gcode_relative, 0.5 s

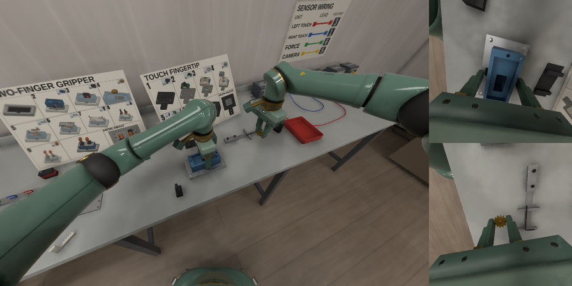R 584 -184 107, 0 1 -100, 86 51 0, 25. L 504 39 48, 0 1 -100, 92 39 0, 71. Base. Head 0 48. Camera 173 0 504, 67 0 -75, 0 -100 0

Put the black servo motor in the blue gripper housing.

T1 G91 G1 X0.0 Y0.0 Z0.0 A0.0 B0.0 C0.0 S0.2
T2 G91 G1 X0.5 Y0.9 Z13.4 A0.0 B0.0 C0.0 S68.7
